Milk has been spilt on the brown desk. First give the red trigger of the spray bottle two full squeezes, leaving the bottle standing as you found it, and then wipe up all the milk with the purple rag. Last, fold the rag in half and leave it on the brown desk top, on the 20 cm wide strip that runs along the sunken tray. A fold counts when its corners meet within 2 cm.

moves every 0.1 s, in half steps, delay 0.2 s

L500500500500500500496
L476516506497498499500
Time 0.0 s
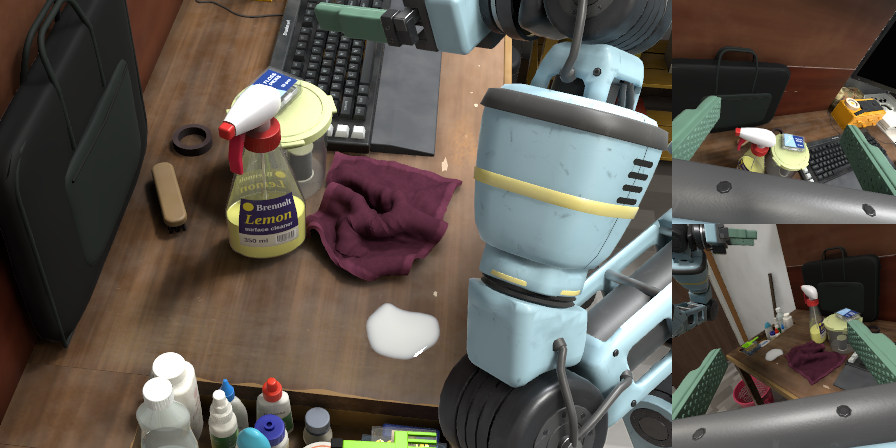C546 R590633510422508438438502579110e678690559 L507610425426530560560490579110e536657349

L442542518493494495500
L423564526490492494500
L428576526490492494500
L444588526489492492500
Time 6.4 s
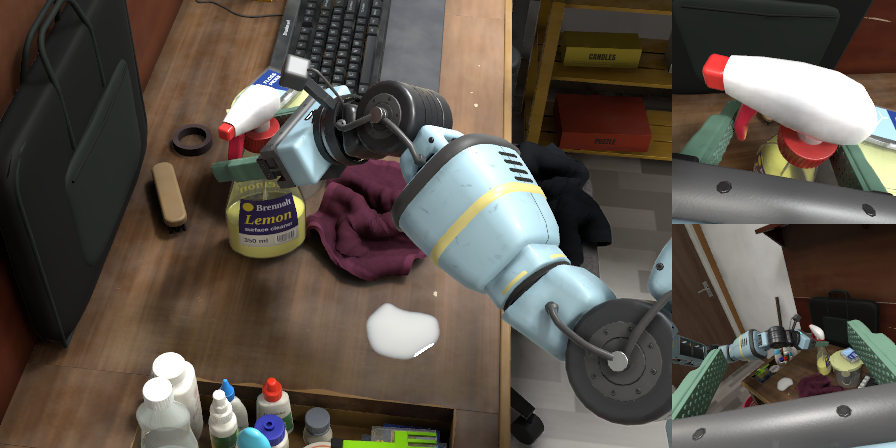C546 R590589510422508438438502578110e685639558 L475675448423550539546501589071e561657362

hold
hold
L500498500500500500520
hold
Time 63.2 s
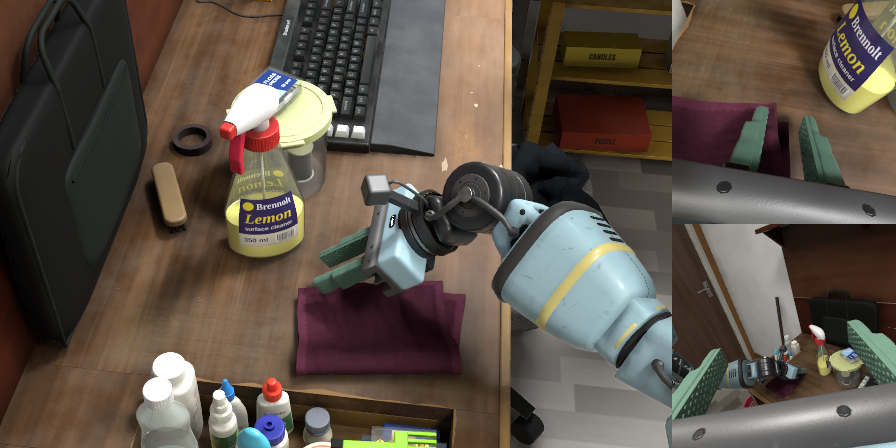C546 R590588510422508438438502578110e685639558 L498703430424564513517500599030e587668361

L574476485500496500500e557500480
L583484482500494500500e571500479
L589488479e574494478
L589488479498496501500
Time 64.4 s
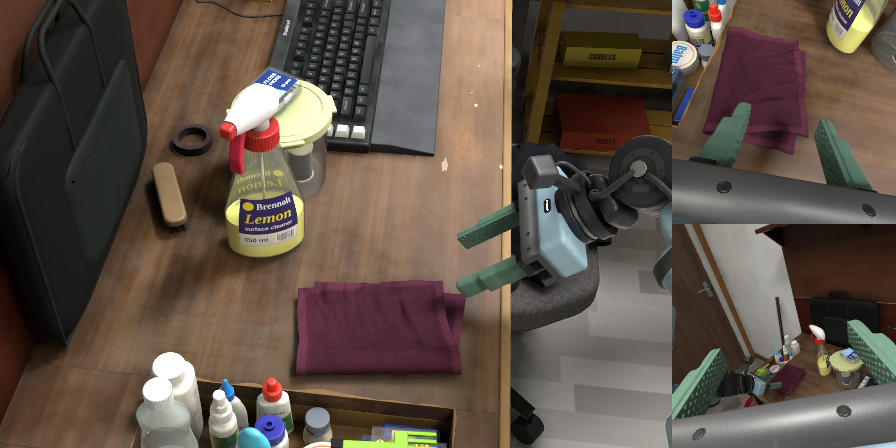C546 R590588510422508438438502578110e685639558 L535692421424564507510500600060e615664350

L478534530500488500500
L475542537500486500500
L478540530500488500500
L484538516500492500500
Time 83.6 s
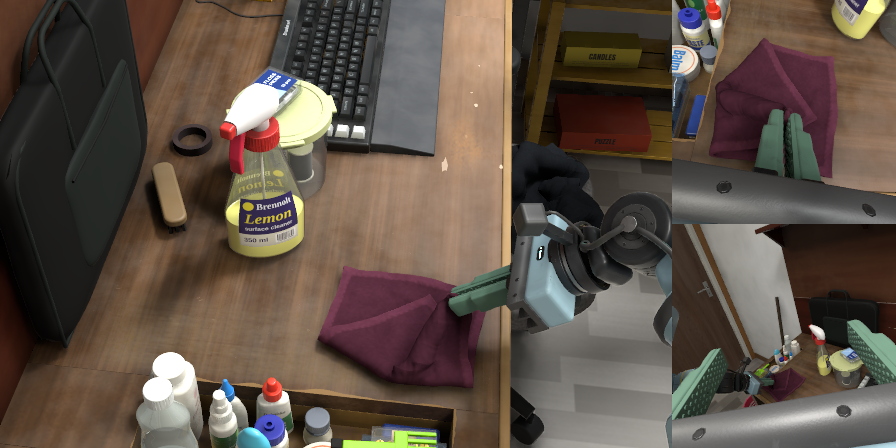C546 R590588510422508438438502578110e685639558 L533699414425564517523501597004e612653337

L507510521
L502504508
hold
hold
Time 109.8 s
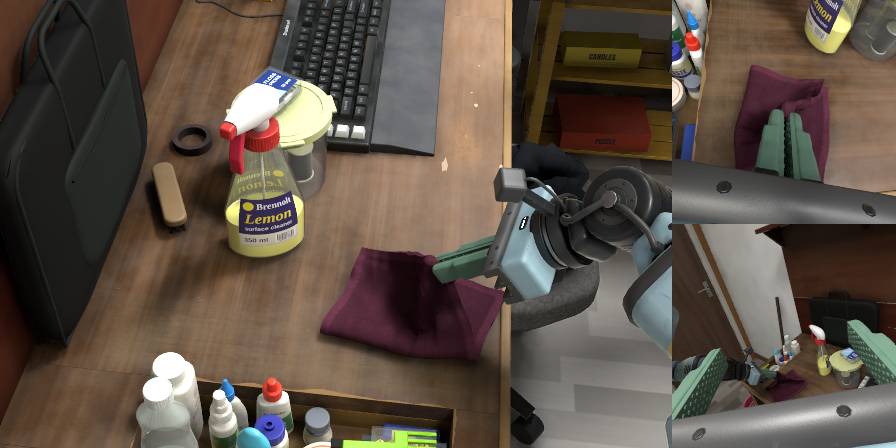C546 R590588510422508438438502578110e685639558 L529690416428565527535500594004e601649332

L518524495
L517526498
L516526500e527508508
L514524501
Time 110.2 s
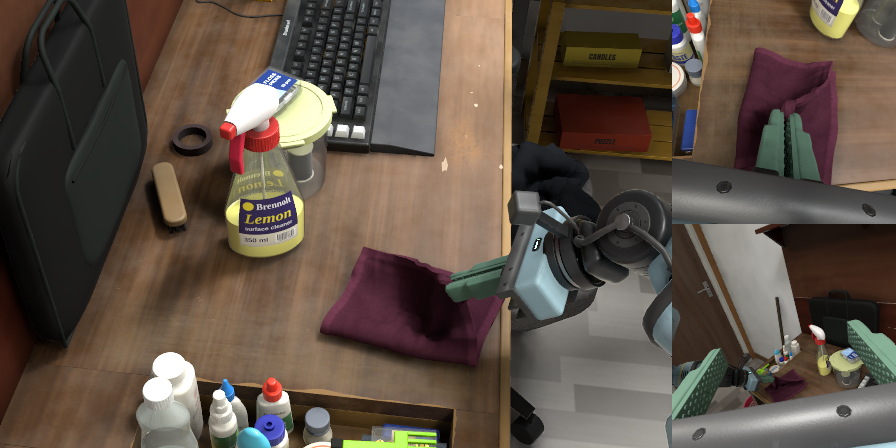C546 R590588510422508438438502578110e685639558 L533696414428564526535501594004e606648331

L512516500
hold
L500500500
hold
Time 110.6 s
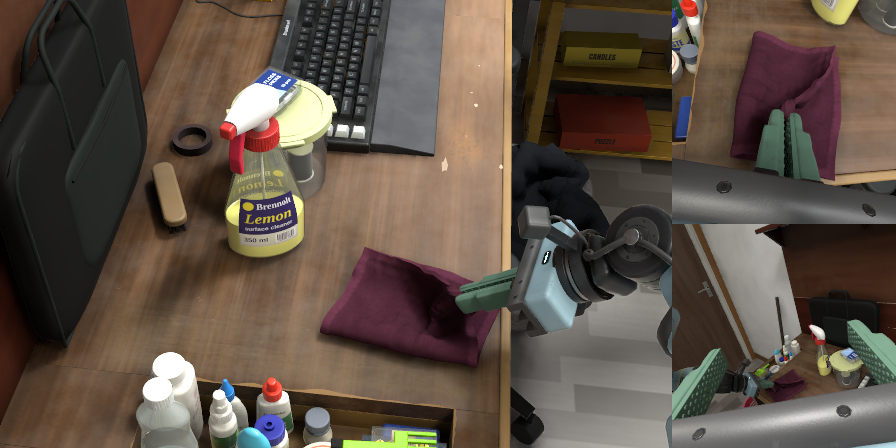C546 R590588510422508438438502578110e685639558 L535700415428564526535500594004e610650333

hold
hold
L507506508
L516512516500502500500
L518514520
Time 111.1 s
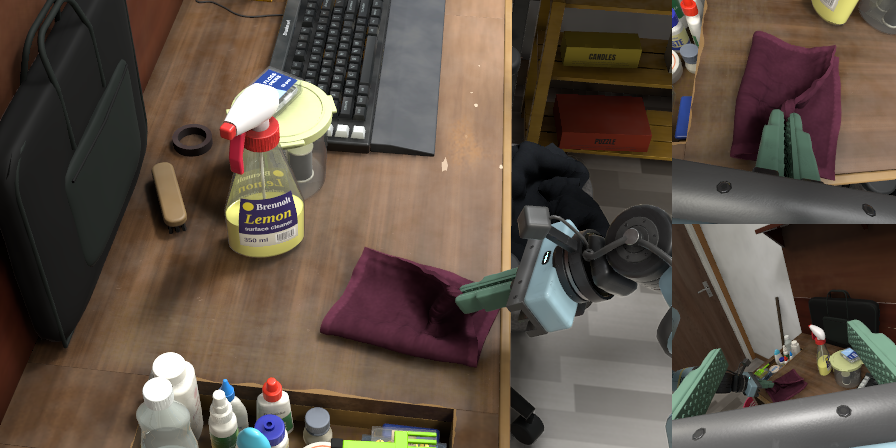C546 R590588510422508438438502578110e685639558 L535700415428564526535500594004e610650333

L518514520500504500500
L515516519
L515516519
L513514520500502500500
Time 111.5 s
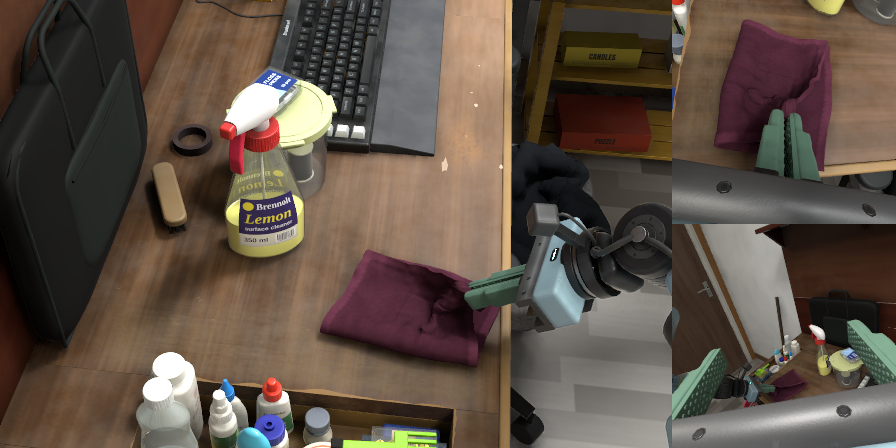C546 R590588510422508438438502578110e685639558 L538702418428564527536501593004e613652336

L512516518
L511516517500504500500
L511514517
L506508511
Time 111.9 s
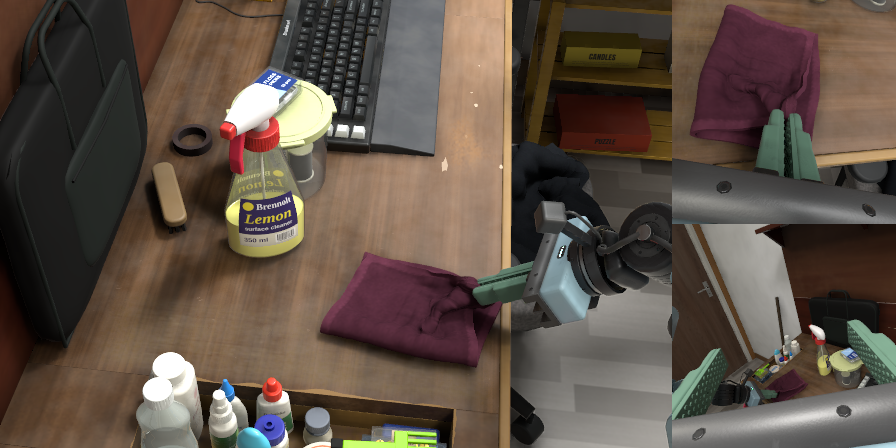C546 R590588510422508438438502578110e685639558 L541706423429564528537501593004e615655339

hold
hold
hold
L502502499500500500523
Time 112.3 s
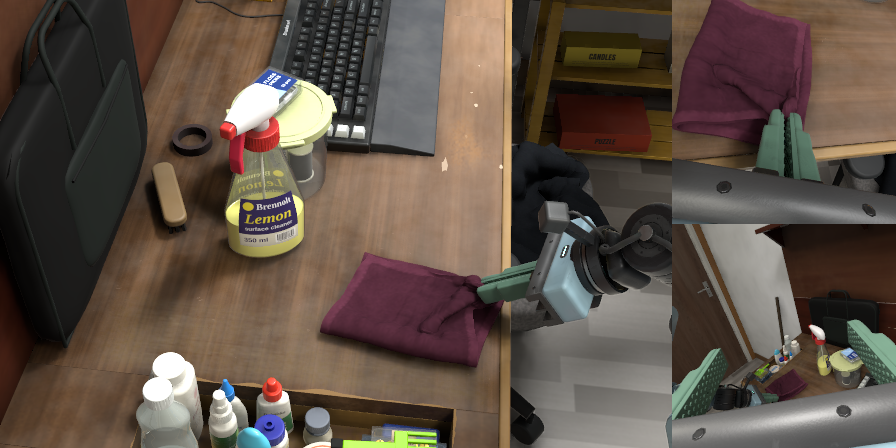C546 R590588510422508438438502578110e685639558 L543707425429564529538501592004e615657341

L504502498
L504502500
L504502500500500500508
L504500498
L504494498500500500508
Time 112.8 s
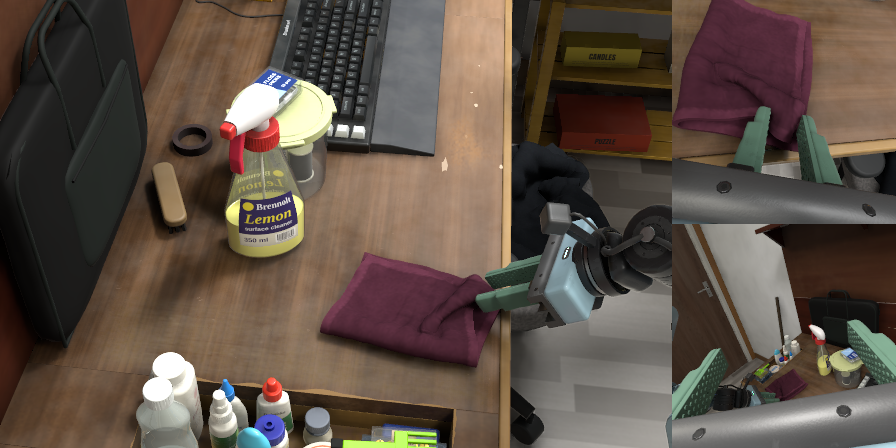C546 R590588510422508438438502578110e685639558 L543708425429564529538501592027e616657341

L504480500
L508466498500500500540
L508456498503500505540e518488490
L507450496504500511536
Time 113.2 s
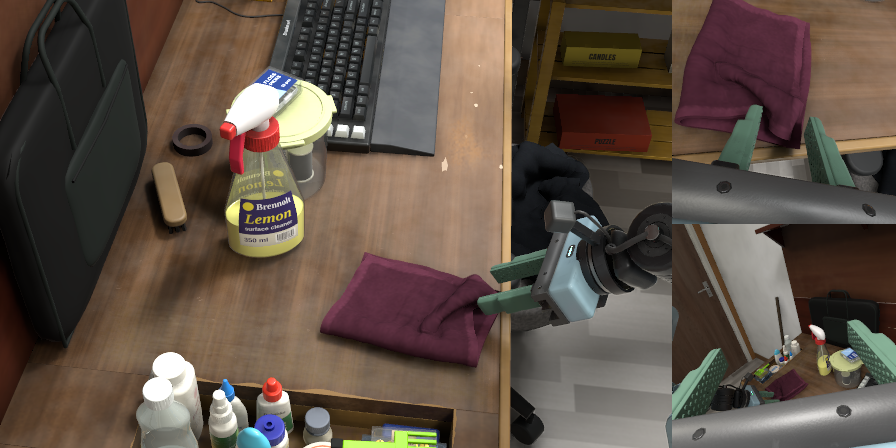C546 R590588510422508438438502578110e685639558 L544706424429564529538500592040e616656340

L504444495508500518500
L503440494510498522500
L503438494510498526500
L503440494509500525500
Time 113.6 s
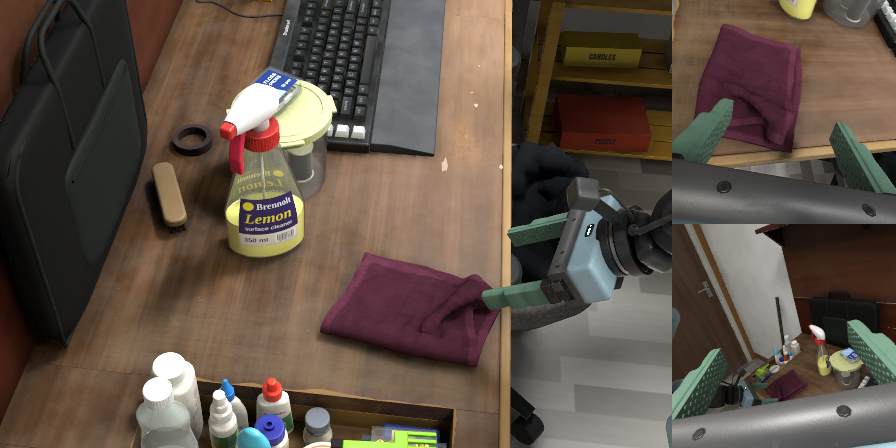C546 R590588510422508438438502578110e685639558 L545695424424558531538500592090e621653338

L503464496506500515500
L500488500
L498500501
hold
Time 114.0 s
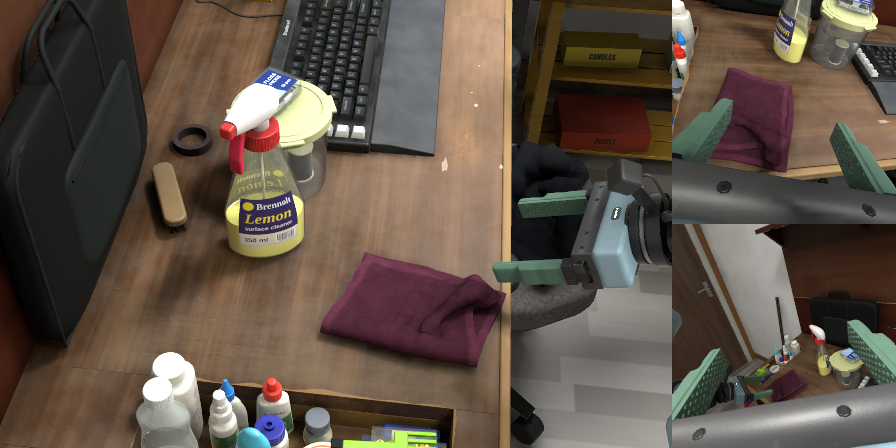C546 R590588510422508438438502578110e685639558 L546684422416543533537501593090e630649337

L493504499500500500460
L463518495498500492460
L430534488494500485460
L413542486492500482467
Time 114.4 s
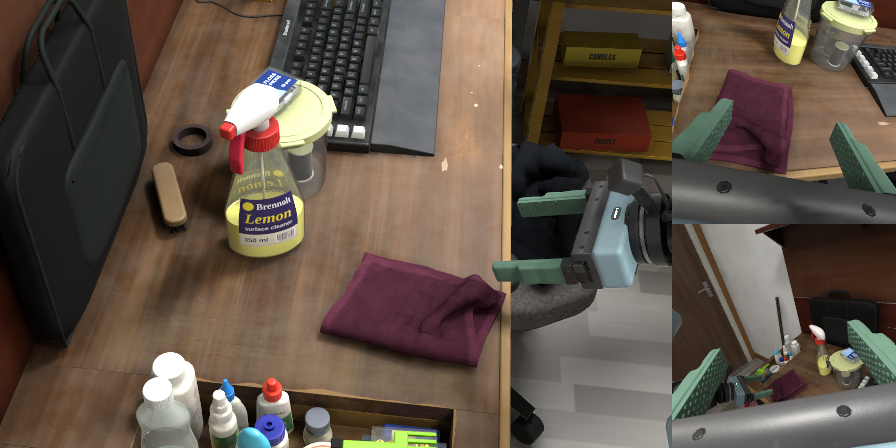C546 R590588510422508438438502578110e685639558 L545684422416543533537500593084e630649337

L413544486491498480500e388510495
L415542487491498480500e394504499
L420542487492500482500e402496501
L439542492494500485500
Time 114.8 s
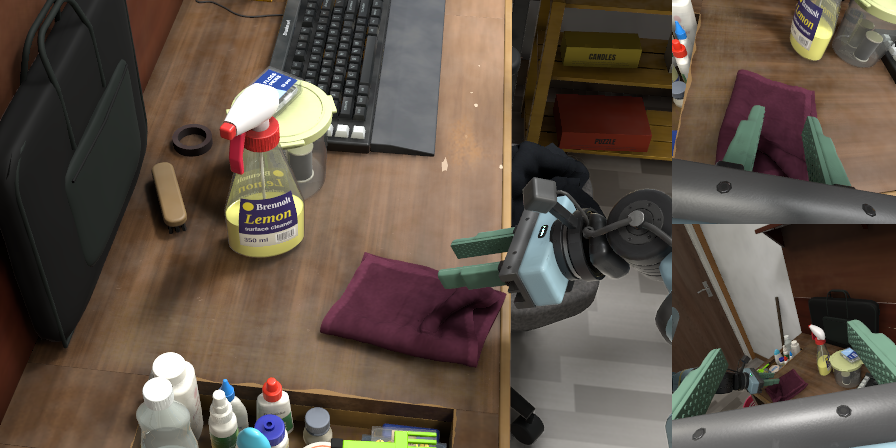C546 R590588510422508438438502578110e685639558 L529693420422555531537500593036e608652335

L461540496497498490500
L481540499
L492538502
L495538503
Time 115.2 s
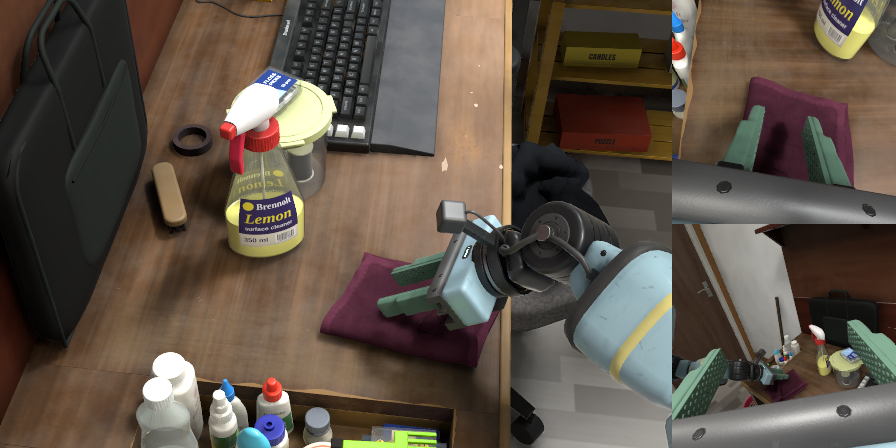C546 R590588510422508438438502578110e685639558 L516702418428564528537501593036e592652336

L494536501
L491522496
L488506491
L484502488
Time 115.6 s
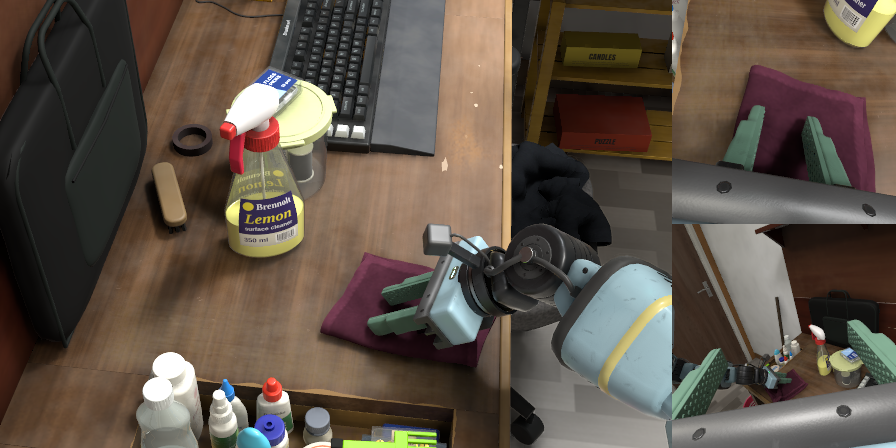C546 R590588510422508438438502578110e685639558 L514710419429564528536500593036e592655339

L483502486
L484502488
L487498489
L492480493e494488489
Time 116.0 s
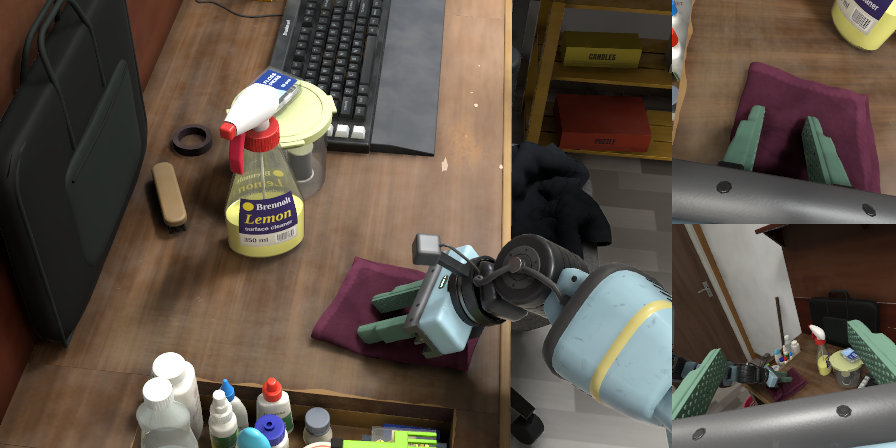C546 R590588510422508438438502578110e685639558 L511711417428564528537500593036e590654339

L498462496e494484485
L503452501e493482483
L511450503501500502540
L531452506503500505540
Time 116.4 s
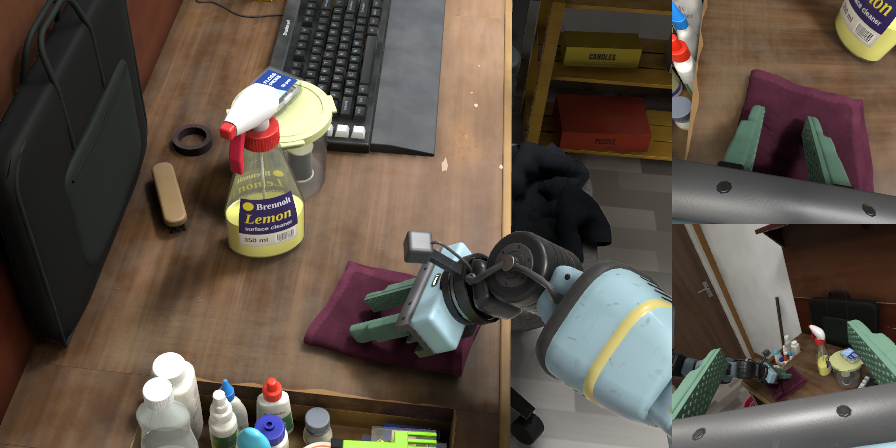C546 R590588510422508438438502578110e685639558 L509707415429564528536501593036e589652337

L555460509503500510540
L568464511504502511533
L572464511505502513500
L575464511505500513500
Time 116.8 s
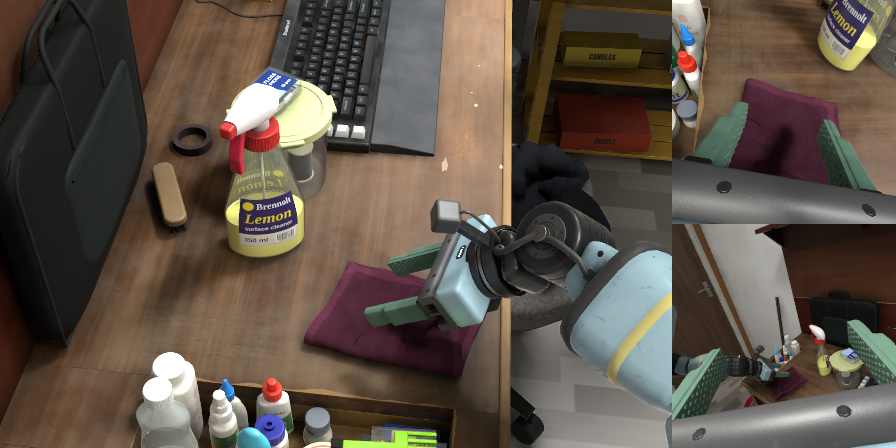C546 R590588510422508438438502578110e685639558 L516697416426561529537500593072e593650334

L577464512505500513500e595504507
L576464513505500513500
L569466510505500513500
L542480506
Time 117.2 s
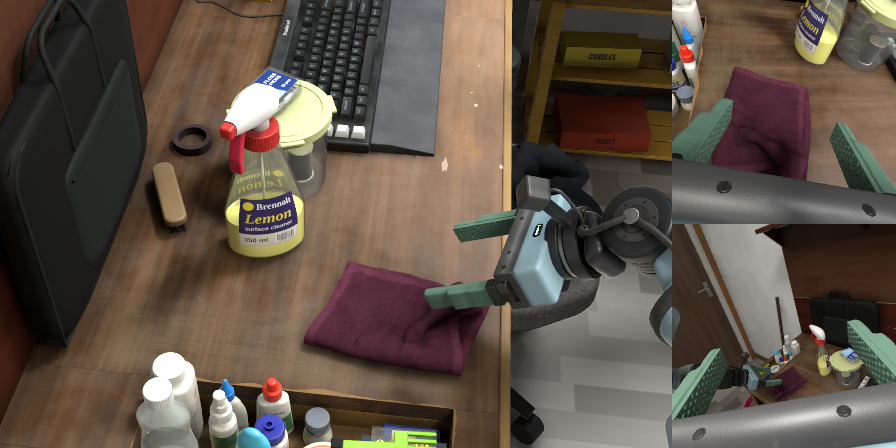C546 R590588510422508438438502578110e685639558 L532688418421553531537501593090e611650333

hold
L498500501
hold
L503500505501502502510
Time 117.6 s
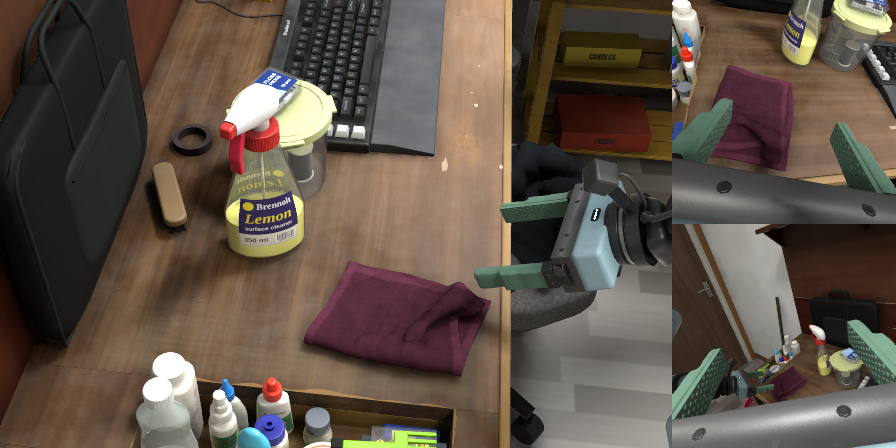C546 R590588510422508438438502578110e685639558 L541684420418547532536501593090e623649335

L516496525503504505500
L529492545505504509500
L537490555506506511500
L539492558504508511500
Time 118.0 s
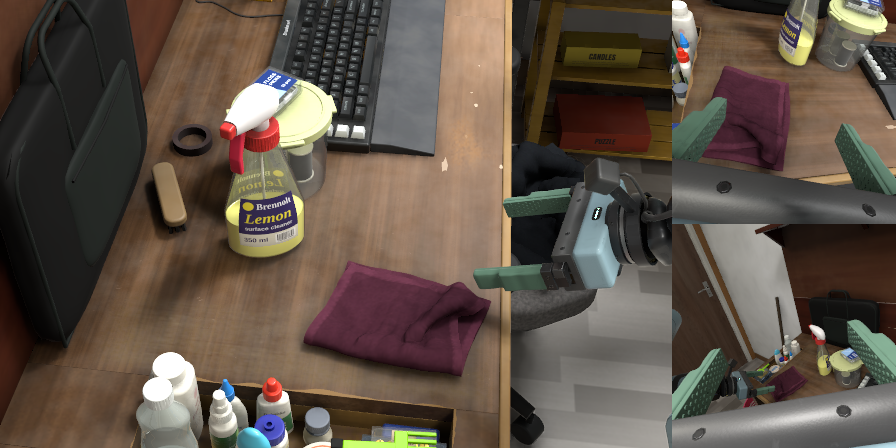C546 R590588510422508438438502578110e685639558 L542683422418546534538500593100e625650336

L536492558504506511500
L534492554506506511500
L523494533
L508498511
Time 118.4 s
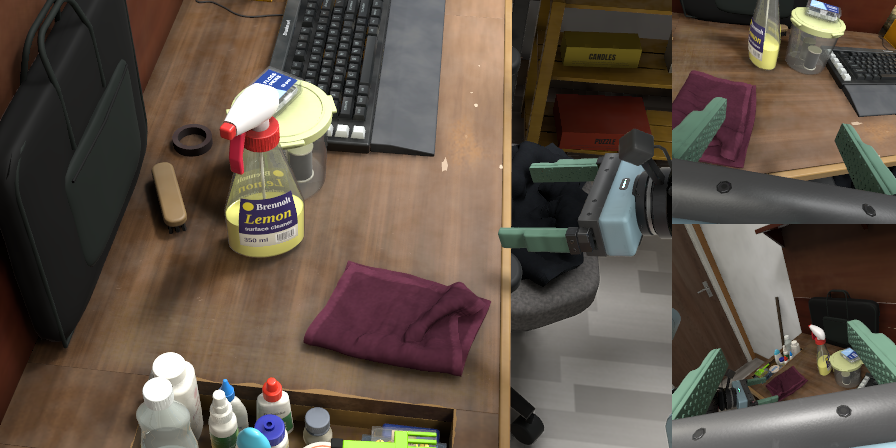C546 R590588510422508438438502578110e685639558 L550681434415537538541501591100e633655345

hold
hold
hold
hold
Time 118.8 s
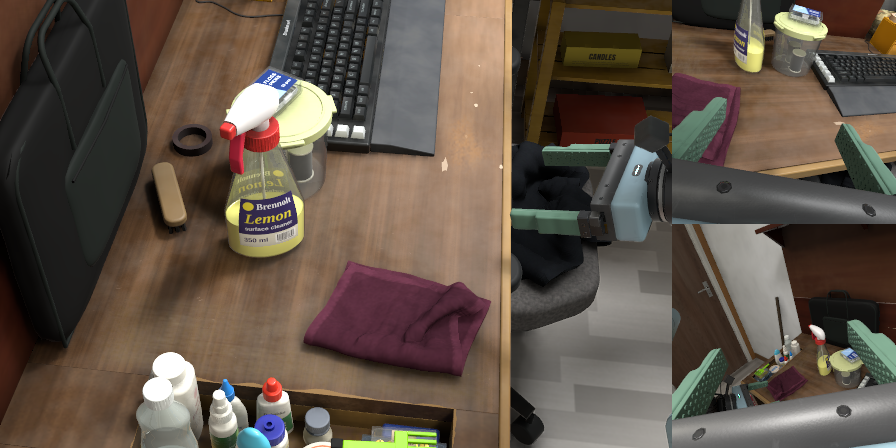C546 R590588510422508438438502578110e685639558 L553680438415534540543500590100e636656348

hold
hold
hold
hold
